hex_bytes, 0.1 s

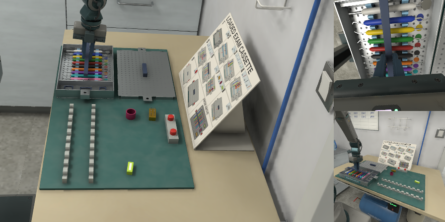R -199 884 1438, -10 99 -1, 99 10 10, 13. Base. Camera 949, 6 61 79, 99 -10 0

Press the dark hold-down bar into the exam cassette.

800800800800800800FF5800800800
